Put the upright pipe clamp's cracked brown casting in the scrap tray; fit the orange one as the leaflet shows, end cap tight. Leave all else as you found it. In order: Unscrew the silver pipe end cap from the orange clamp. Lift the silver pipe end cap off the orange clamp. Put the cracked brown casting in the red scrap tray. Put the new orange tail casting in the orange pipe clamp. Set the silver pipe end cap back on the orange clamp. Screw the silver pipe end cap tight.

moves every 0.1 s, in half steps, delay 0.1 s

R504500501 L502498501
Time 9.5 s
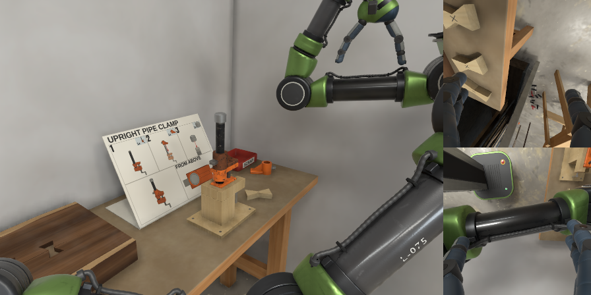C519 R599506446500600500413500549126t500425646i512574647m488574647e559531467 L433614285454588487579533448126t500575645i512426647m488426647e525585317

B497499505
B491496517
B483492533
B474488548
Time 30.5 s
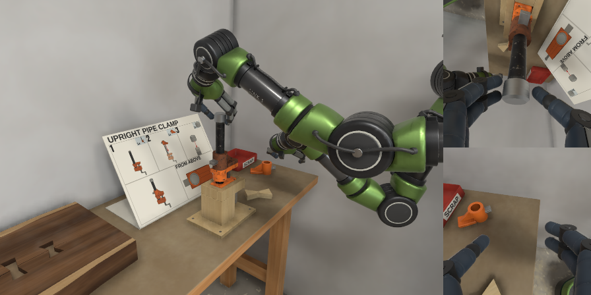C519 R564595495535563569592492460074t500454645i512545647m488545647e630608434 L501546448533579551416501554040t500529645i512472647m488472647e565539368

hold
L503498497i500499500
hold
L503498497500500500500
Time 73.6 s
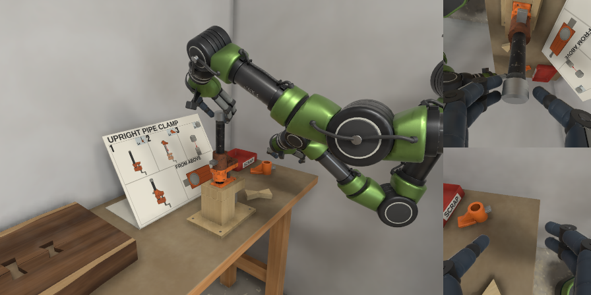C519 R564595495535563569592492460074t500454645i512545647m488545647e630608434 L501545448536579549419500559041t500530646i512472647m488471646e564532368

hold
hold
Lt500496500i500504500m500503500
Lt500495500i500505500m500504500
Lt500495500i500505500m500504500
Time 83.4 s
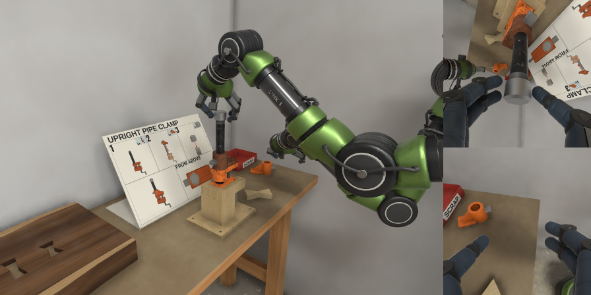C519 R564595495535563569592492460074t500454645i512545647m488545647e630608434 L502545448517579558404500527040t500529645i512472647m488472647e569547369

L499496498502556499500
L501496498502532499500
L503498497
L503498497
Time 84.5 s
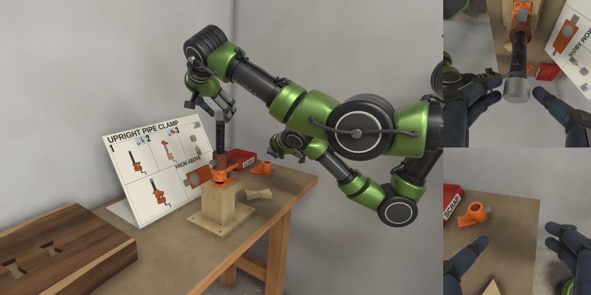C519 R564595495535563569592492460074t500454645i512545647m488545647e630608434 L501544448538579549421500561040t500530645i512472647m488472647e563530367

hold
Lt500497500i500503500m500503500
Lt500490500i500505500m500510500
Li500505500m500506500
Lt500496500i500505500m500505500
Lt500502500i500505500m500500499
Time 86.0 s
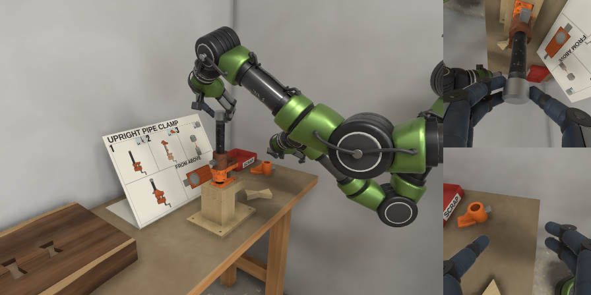C519 R564595495535563569592492460074t500454645i512545647m488545647e630608434 L501545448527579555410501543026t500522644i512478646m488479646e566542368

L514498498500378500500
L515498500500370500500
L513496503500366500500
L514494505501364502500
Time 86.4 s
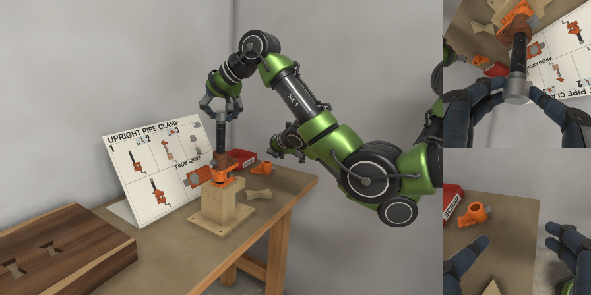C519 R564595495535563569592492460074t500454645i512545647m488545647e630608434 L502545448488579560402501479026t500522644i512478646m488479646e577555374

L512490507499370502500
L510490507498378501500
L508488506498394501500
L507488502498428501500
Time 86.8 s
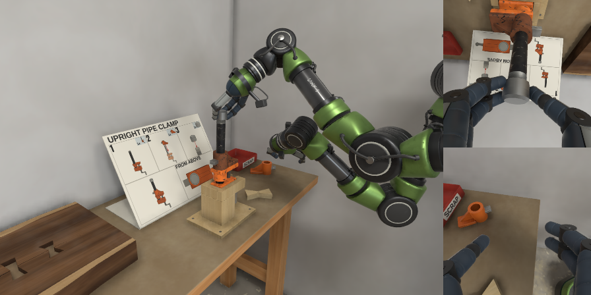C519 R564595495535563569592492460074t500454645i512545647m488545647e630608434 L502544449450579536443501418026t500521644i512478646m488479646e586548387

L506492498498462501500
L505496495498486501500
L503498495
hold
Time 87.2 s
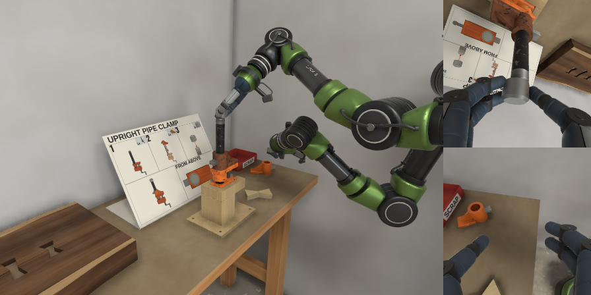C519 R564595495535563569592492460074t500454645i512545647m488545647e630608434 L502543449441579518472500404026t500521644i512477646m488479646e588535392

Rt500499500i500501500m500501500
L504488499
L503474497
L496460487505498503500
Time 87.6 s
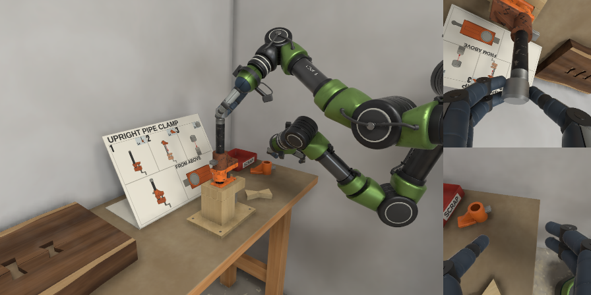C519 R564595495535563569592492460075t500453645i512546647m488546647e630608434 L503543449441579517472500404026t500521644i512477646m488479646e588535393

L484454471508496506500
L468454445514492513500
L452458416519488517500
L445464393522484519500
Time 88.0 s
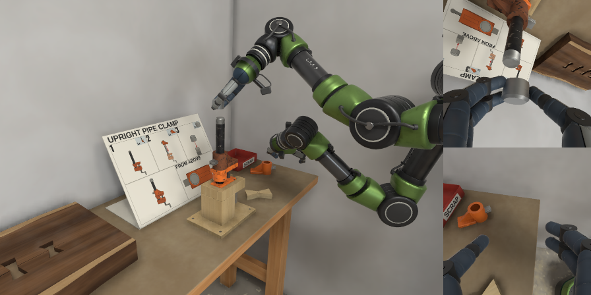C519 R564595495535563569592492460076t500453645i512546647m488546647e630608434 L499535444437575520474504403026t500521644i512477646m488479646e586535391

L444470381522482519500
L447476376519480517500
L450480373516480519500t500476490i500520493m500520493
L452484370513480517500
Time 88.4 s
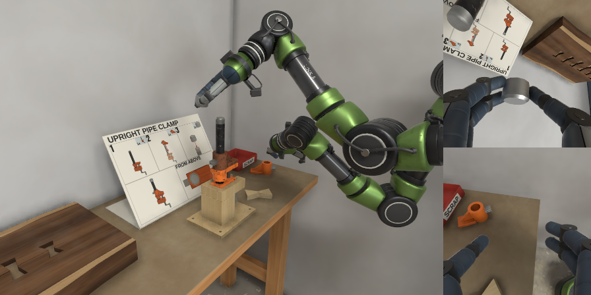C519 R564595495535563569592492460076t500453645i512546647m488546647e630608434 L489531425428566522483514402026t500521644i512477646m488479646e580545383

L455486369511480516500
R500494485 L457488367510480512500
R495490468500498500500 L461490368510478512500
R488480441501496502500 L463490367507478510500
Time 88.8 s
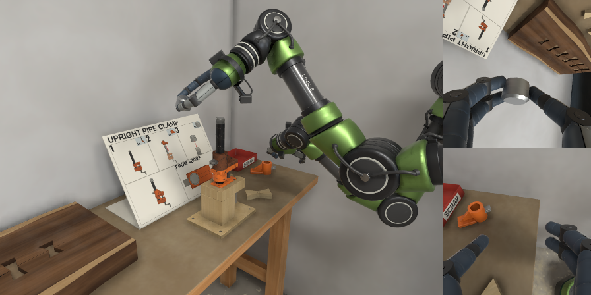C519 R564595494535563569592492460076t500453645i512546647m488546647e630608434 L481528403420558517493519402026t500521644i512477646m488479646e576553374

R478472415501494502500 L467492366505478511500
R473466393501490502500 L468492363505478509500
R467462381501488502500 L470494363504478507500
R466460377501486502500 L472494362504478507500
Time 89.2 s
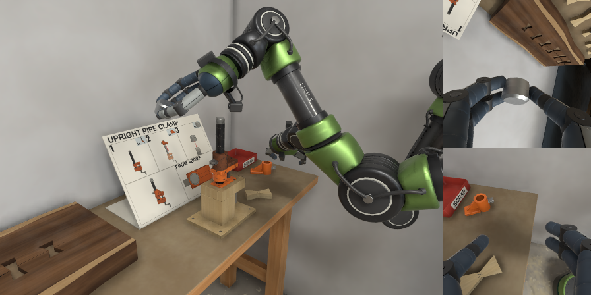C519 R560590481531563571593493464076t500453645i512546647m488546647e627607431 L475527381415553509504522403026t500521644i512477646m488479646e571558364

R461460376499486502500 L475496364502478506500
R458458377499484502500 L479498365502478506500
R454458378499482502500 L481498364501478504500
R450456379499480502500 L483498370501480504500
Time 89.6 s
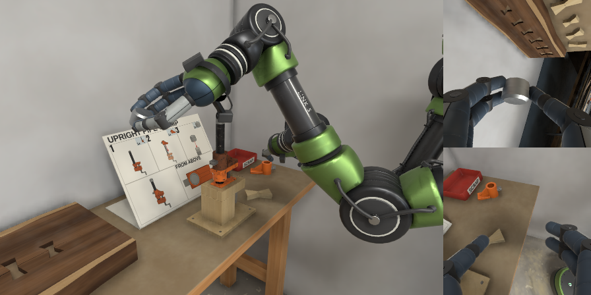C519 R553584460524564573596495473076t500453645i512546647m488546647e621605425 L470527358413550499515524404026t500521644i512477646m488479646e567560354

R445456383499480502500 L485500380499480502500
R437452391499480504500 L491500401499484502500
R428452398501480504500 L496500424498488501500
R414452416499478504500 L497500453500492500500
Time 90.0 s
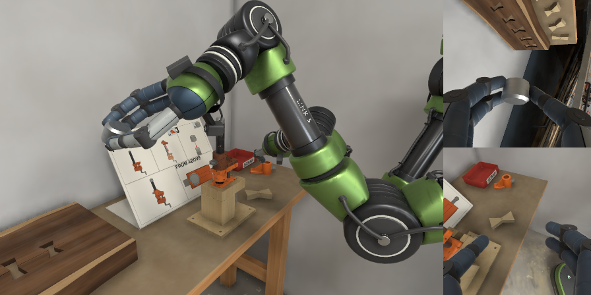C519 R543577441514564575599496484076t500453645i512546647m488546647e613601416 L468527339413549490525524406026t500521644i512477646m488479646e564562345

R403452434499478504500 L500498477
R389456460499478504500 L502498491
R382458487499480504500
R378466509499482504500
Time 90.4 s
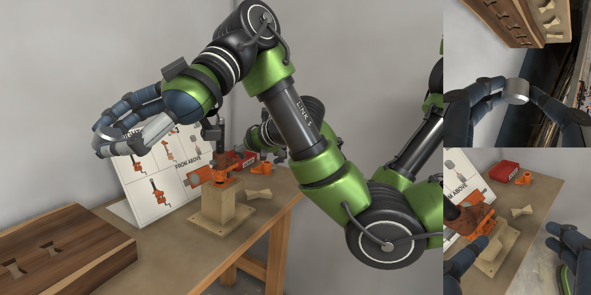C519 R526569430504564577600498496076t500453645i512546647m488546647e602593409 L467527334414549488527524407026t500521644i512477646m488479646e563562342

R382474522499482504500
R399488534501486502500
R426504541501488502500 Lt500477491i500521492
R454522552
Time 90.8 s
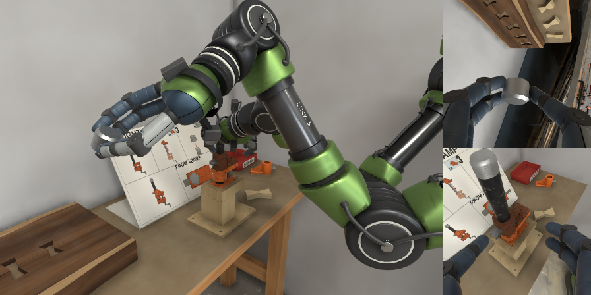C519 R507565433497564577600499505076t500453645i512546647m488546647e591585410 L467527334414549488527524407026t500521644i512477646m488479646e563562342

R477538558
R491544558
R497538551
R501530539
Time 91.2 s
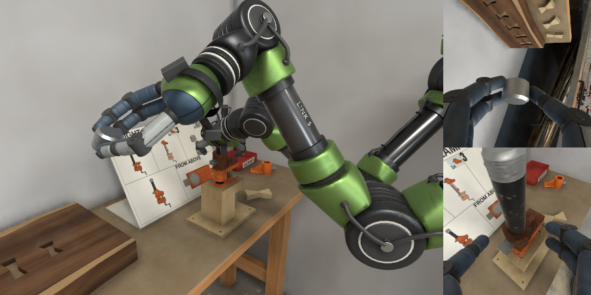C519 R502571442495564577600499507076t500453645i512546647m488546647e591585415 L467527334414549488527524407026t500521644i512478646m488479646e563562342

R500522531
R501516520
hold
hold
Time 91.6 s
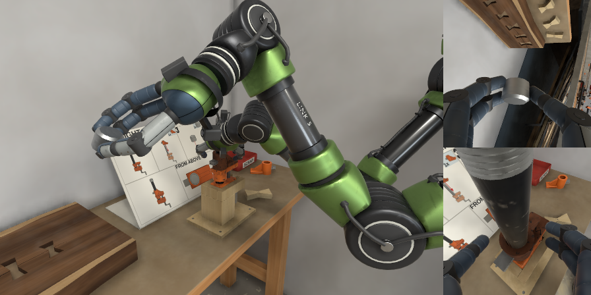C519 R502575447495564577600500507076t500453645i512546647m488546647e593588418 L467527334414549488527524407026t500521644i512478646m488479646e563562342

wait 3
L502498501
R502500501
L503496503
hold
R502498501 L502498501
hold
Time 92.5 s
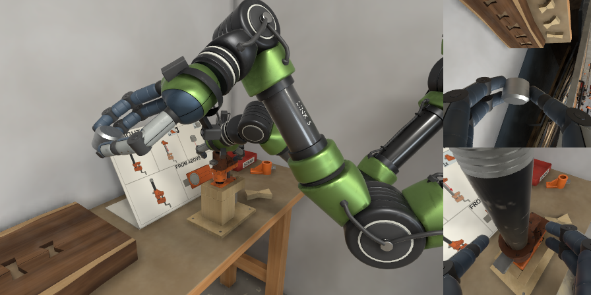C519 R502576448494564577600500507076t500453645i512546647m488546647e593588418 L467527335414549488527524407026t500521644i512478646m488479646e563562342

hold
Rt500501500
R503498497498498501500t500509500i500491500m500491500
R503498495498496501500t500512500i500488500m500488500
R503498495t500512500i500488500m500488500
R503496495t500512500i500488500m500488500
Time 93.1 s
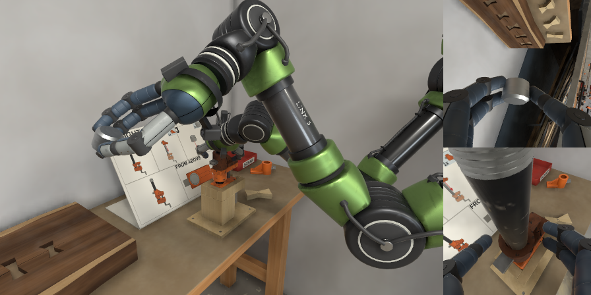C519 R502576447494565576600500508063t500460646i512540647m488540647e593588418 L467527335414549488527524407026t500521644i512478646m488479646e563562342

R503480497t500512500i500488500m500488500
R502458499t500503499i500497499m500497499
R502428501t500511497i500492498m500492498
R502406501t500519493i500486495m500485495
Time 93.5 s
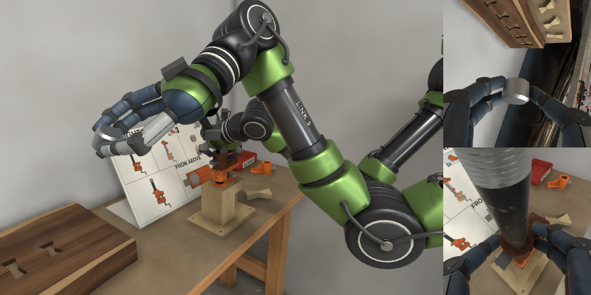C519 R502573447493565576600500509040t500471646i512527647m488529647e592587418 L467527335414549488527524407026t500521644i512478646m488479646e563562342

R504394499t500525490i500481494m500480494
R504390499t500521492i500483495m500482495
R504384501t500515495m500488497
R504376499t500507500i500487497m500495500
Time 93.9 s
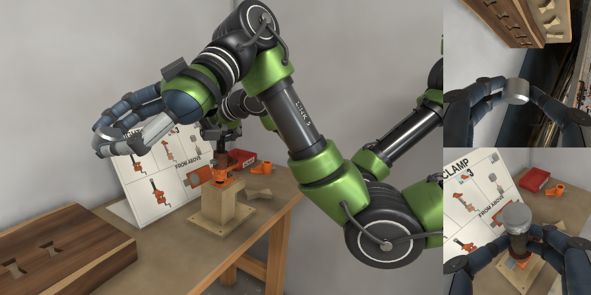C519 R502558447493565576600500509017t500485641i512521645m488517643e585581417 L467527335414549487527524407026t500521644i512478646m488479646e564562342

R504384501t500497503i500496500m500505503
R504396505t500493505i500501502m500506504
R503424510t500485505i500511504m500511504
R505448517500498500500i500510503m500510503
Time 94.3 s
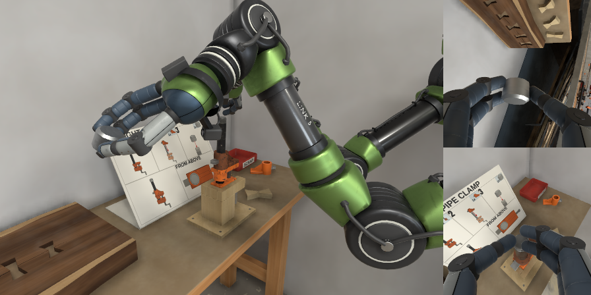C519 R502539447493565576600500509007t500489642i512513644m488513644e577570415 L467527334414549488527524407026t500521644i512478646m488479646e564562342

R507476527t500491502m500507501
R508490523
hold
hold
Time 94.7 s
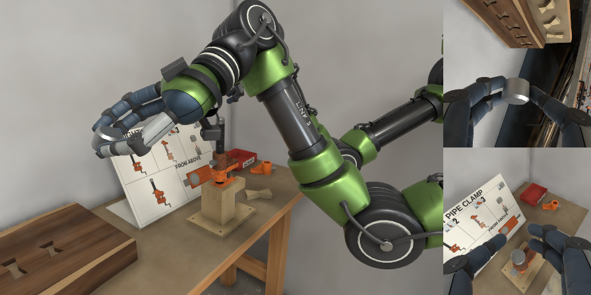C519 R502533450492565576599500510028t500477645i512522647m488522647e574566417 L467527335414549488527524407026t500521644i512478646m488479646e564562342

hold
R501502498t500498500i500502500m500502500
R503508495t500490500i500510500m500510500
R502516491t500482500i500518500m500518500
